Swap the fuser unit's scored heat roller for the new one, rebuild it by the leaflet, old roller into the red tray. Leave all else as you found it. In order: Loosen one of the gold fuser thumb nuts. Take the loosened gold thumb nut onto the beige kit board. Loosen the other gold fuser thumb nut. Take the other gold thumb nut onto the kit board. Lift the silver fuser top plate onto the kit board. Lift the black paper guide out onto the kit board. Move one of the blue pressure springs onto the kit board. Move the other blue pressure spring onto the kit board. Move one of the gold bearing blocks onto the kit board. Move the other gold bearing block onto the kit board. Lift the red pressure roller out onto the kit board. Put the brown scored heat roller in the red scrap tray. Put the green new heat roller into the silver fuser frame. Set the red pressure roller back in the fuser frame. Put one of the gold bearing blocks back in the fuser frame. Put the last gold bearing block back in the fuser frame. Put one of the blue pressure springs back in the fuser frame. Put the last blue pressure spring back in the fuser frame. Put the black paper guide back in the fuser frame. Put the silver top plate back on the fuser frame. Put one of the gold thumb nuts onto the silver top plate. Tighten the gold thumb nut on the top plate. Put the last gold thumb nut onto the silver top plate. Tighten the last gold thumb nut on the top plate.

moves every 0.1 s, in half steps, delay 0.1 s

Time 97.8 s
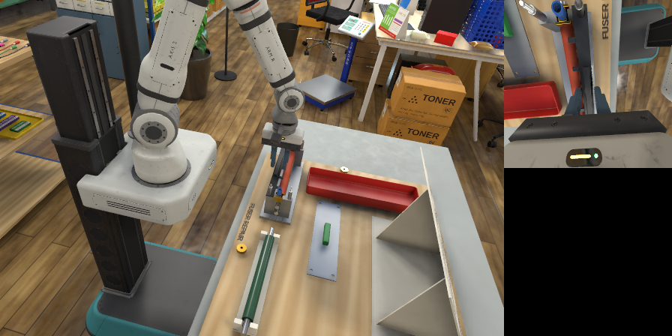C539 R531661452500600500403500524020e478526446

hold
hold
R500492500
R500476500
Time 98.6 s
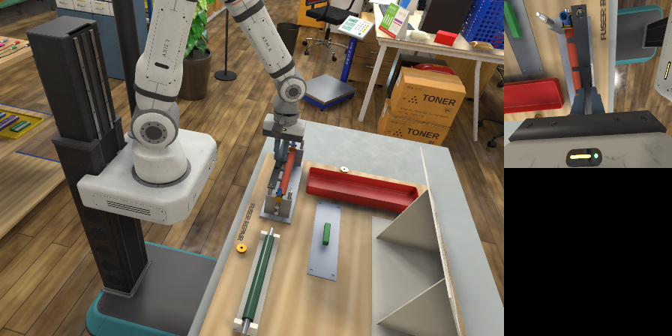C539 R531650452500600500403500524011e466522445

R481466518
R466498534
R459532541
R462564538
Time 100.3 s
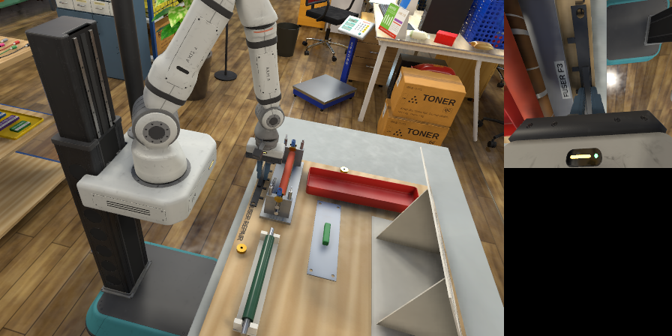C539 R521681462500600500403500524011e494533455

hold
hold
hold
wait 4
R500500500500500500514
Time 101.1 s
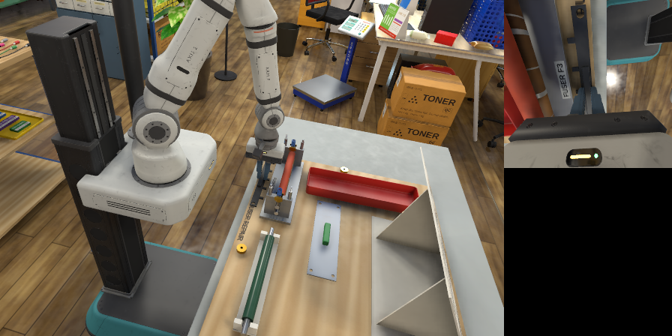C539 R521681462500600500403500524011e494533455

hold
hold
hold
R500496500
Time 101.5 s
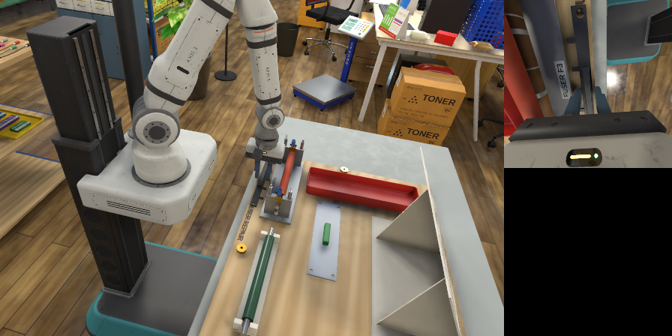C539 R521681462500600500403500524025e494533455

R500482500
R501462499500504500500
R502434489500516500500
R505414474500532500500
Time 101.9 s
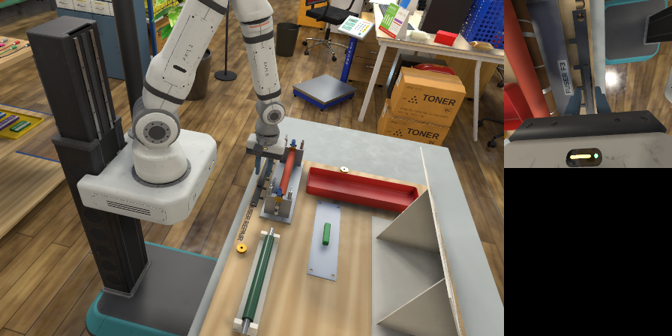C539 R521675461500600500403500526025e490531454

R510412452500546500500
R515422432501556501500
R521436416501562501500
R521446407500566500500
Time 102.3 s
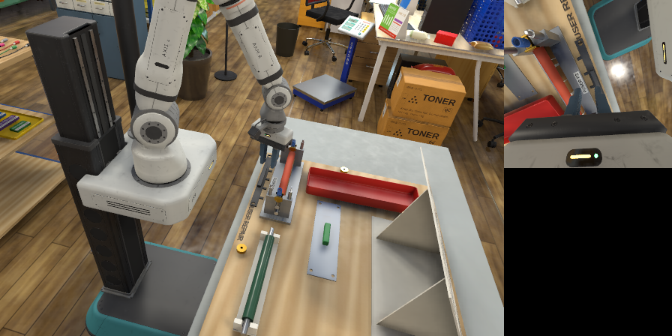C539 R524657448500600501422500562025e469523444

R522456400499568501500
R522466397499570501500
R522478403499572501500
R518488416497570500500
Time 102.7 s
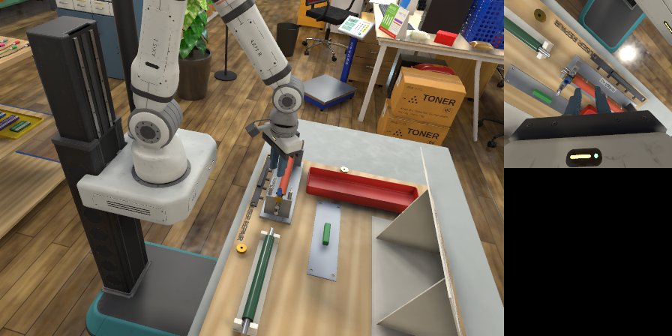C539 R528649428500600501461499592025e466522439

R511504447497550500500
R506516476500528500500
R503516494
hold
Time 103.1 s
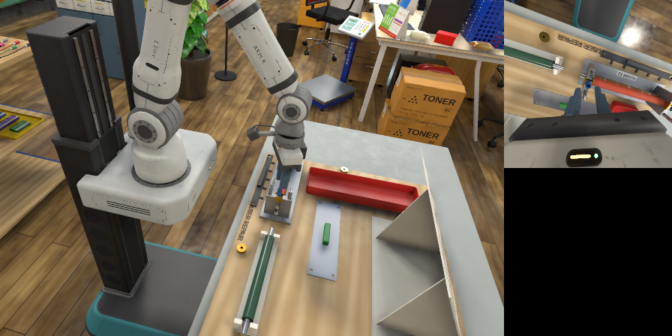C539 R530651421500600501485499599025e469523437

hold
hold
R500514500
R500530503
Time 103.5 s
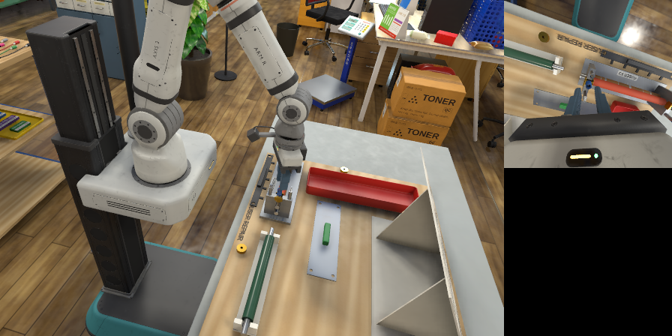C539 R530651421500600501485500599025e469523437

R500538503
R501536501
R500524500
R500512500
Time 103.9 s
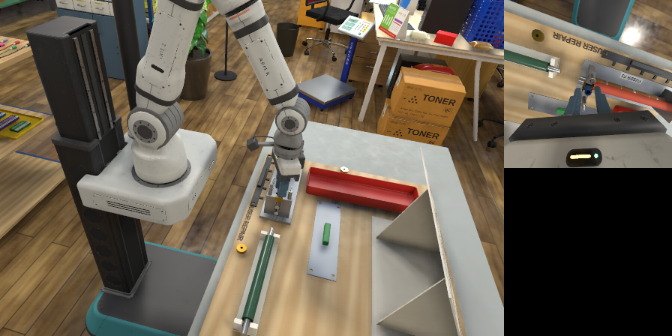C539 R530659421500600501485499599025e476525435

hold
hold
R500500500500500500484
hold
hold
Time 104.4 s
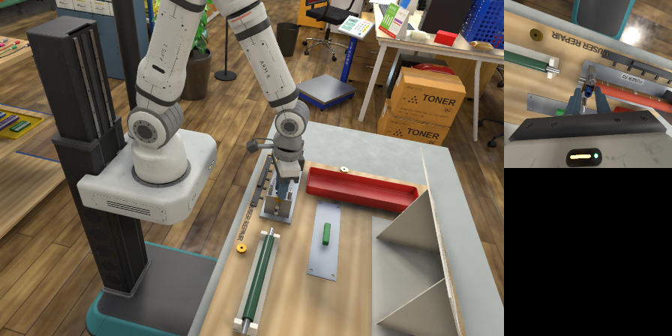C539 R530659421500600501485499599025e477525435

hold
hold
hold
R500496500
R499480499
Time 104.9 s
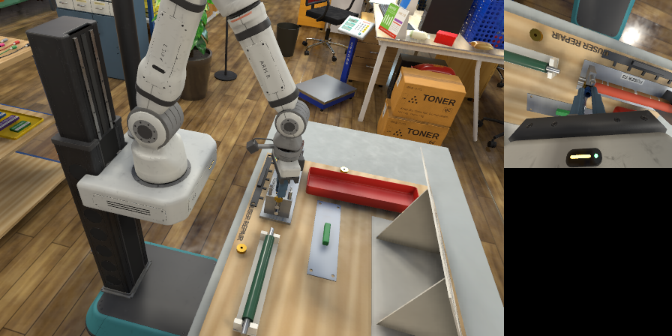C539 R530659421500600501485499599012e477525435

R500462500
R500442500
R506432500
R528446496
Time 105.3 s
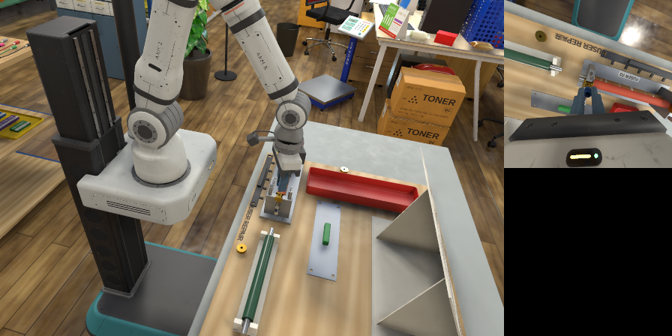C539 R530652421500600500485500599012e470524437

R554470495
R582500492
R596520488
R600536487
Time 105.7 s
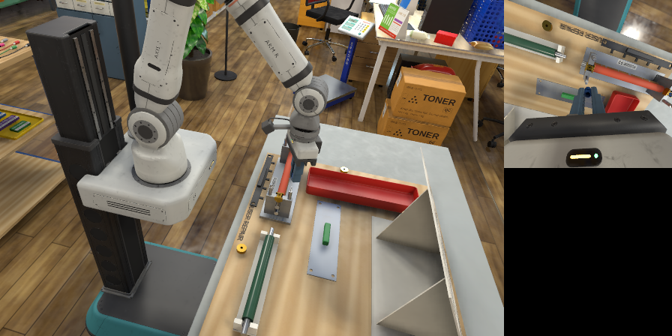C539 R543646420499600500485499599012e478526435

R600546490
R596552491
R593556491
R589562490
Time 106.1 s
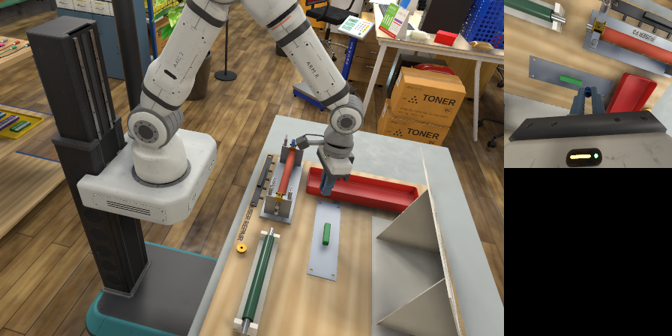C539 R563655418499600501485499599012e498536432

R585568489
R575578491
R561580494
R537572496
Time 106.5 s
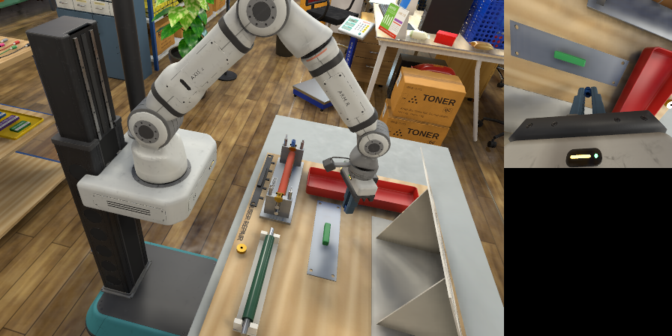C539 R580670416499600501485499599012e516549429

R516554498
R503534500
R500518500
hold
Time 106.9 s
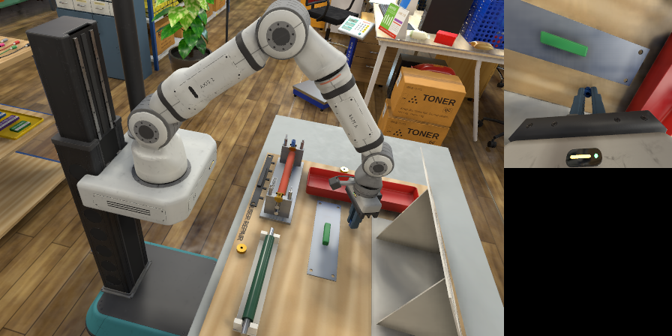C539 R583680415500600500485500599012e520554428

R497502500
hold
hold
R500500500
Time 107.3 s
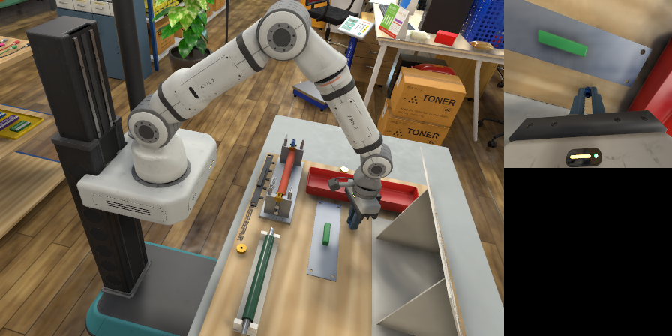C539 R583681415500600500485500599012e520554428

hold
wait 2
R500500500500500500513
hold
hold
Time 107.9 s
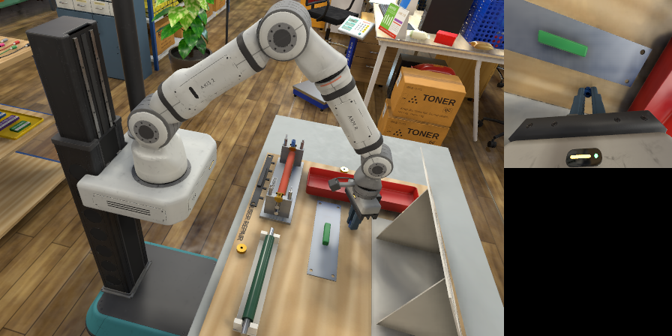C539 R583681415500600500485500599013e521554428

hold
hold
hold
R500492500
R497474500
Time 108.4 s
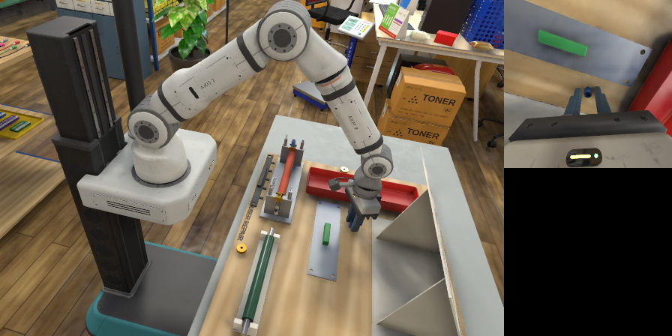C539 R583681415500600500485500599025e521554428

R496452504
R489430515
R481420532
R466424556
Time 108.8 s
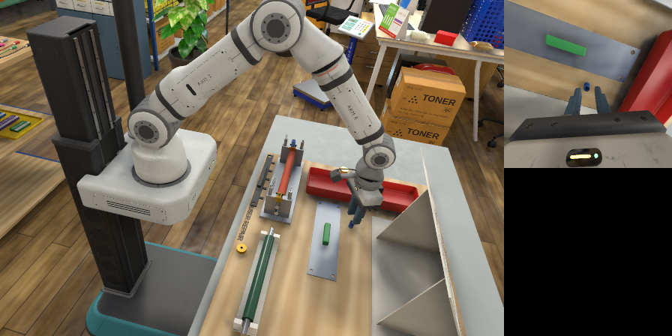C539 R582670417500600500485500599025e513546431

R454436575
R448448585
R446458589
R445466594
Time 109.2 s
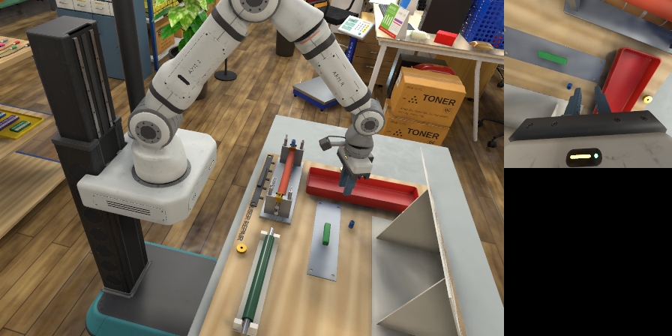C539 R574658430500600500485500599025e504538437

R442470597
R442474597
R442480597
R442484597
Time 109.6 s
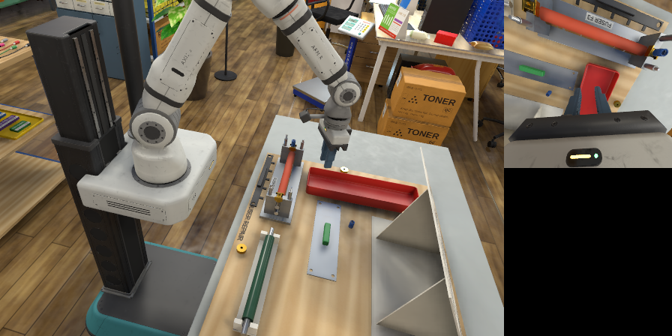C539 R561651453500600500485500599025e490530448

R442488597
R442494597
R448502588
R463510566
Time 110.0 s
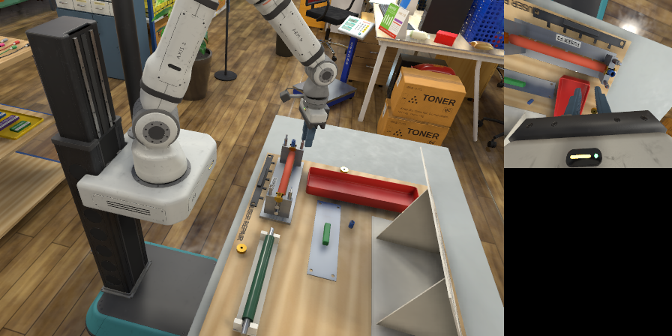C539 R549649473500600499485501599025e482528454

R477512542
R489510520
hold
R500500500
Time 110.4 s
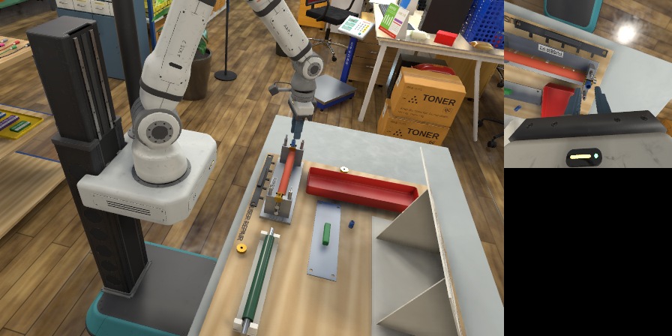C539 R545651480500600500485501599025e482528456

hold
hold
R501514499
R503530497
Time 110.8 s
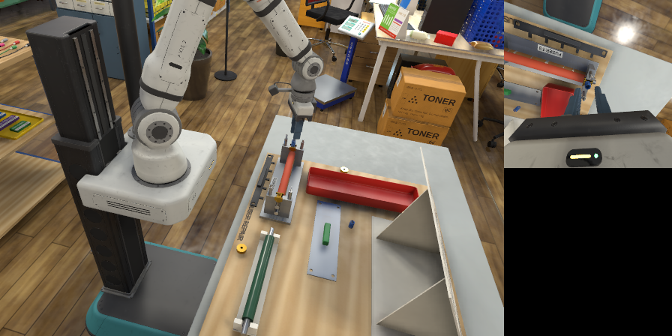C539 R545651480500600500485500599025e482528456

R503538497
R501536499
R500524500
R500512500
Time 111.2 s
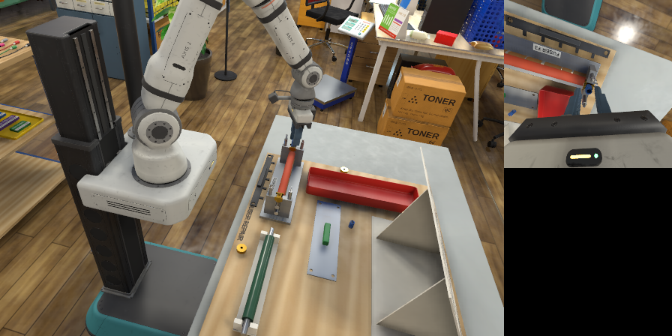C539 R545658480500600500485500599025e487530458

hold
R499500501
R500500500500500500484
R500500500
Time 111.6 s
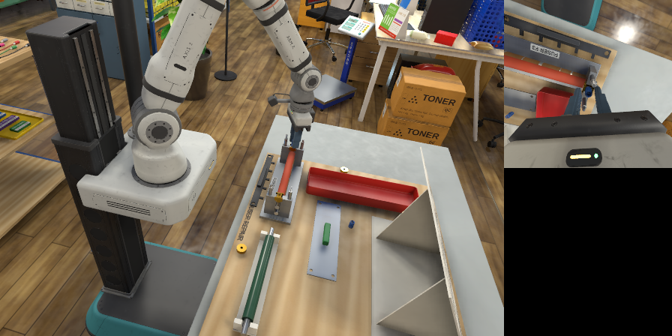C539 R545659480500600500485500599025e487530458

hold
hold
hold
hold
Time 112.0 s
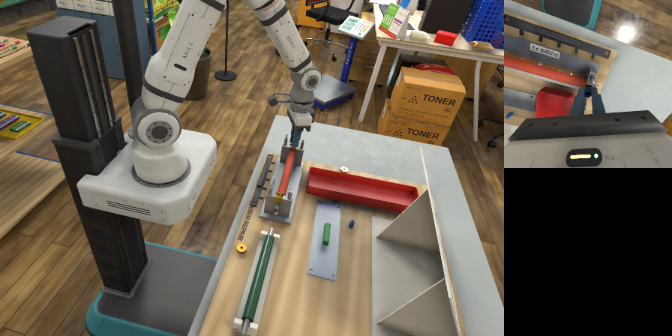C539 R545659480500600500485500599012e488530458

R500498500
R500482500
R500464500
R501450499
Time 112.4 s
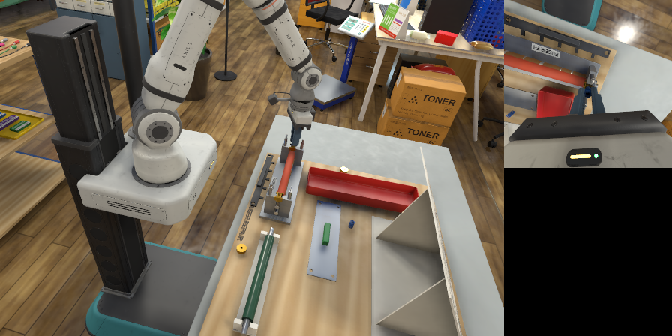C539 R545656480500600500485500599012e485529457

R507446498
R528460499
R552480497
R578508496
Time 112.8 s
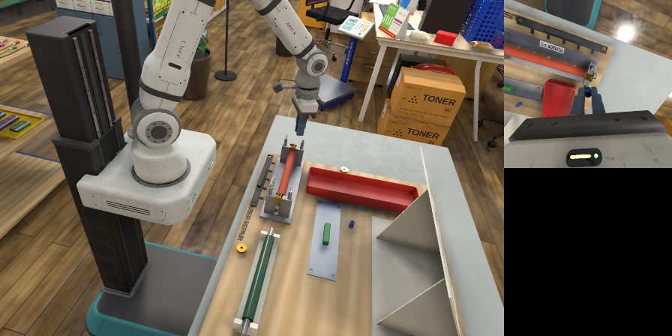C539 R551647479500600500485500599012e484528456

R590528494
R593544494
R589554493
R579566495
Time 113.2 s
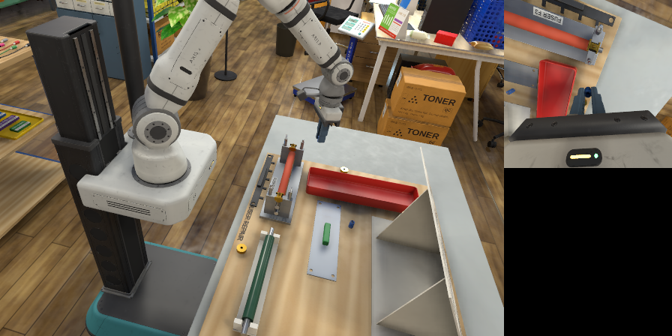C539 R569656478499600500485500599012e501538458

R571576495
R554584498
R538586497
R518574498
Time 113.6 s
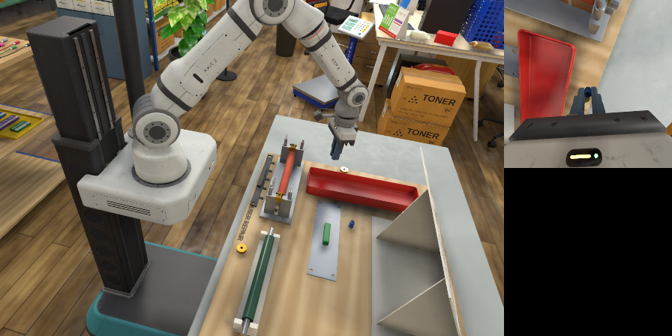C539 R580670477499600500485500599012e513547460

R506554500
R500532500
R499516501
R500506500
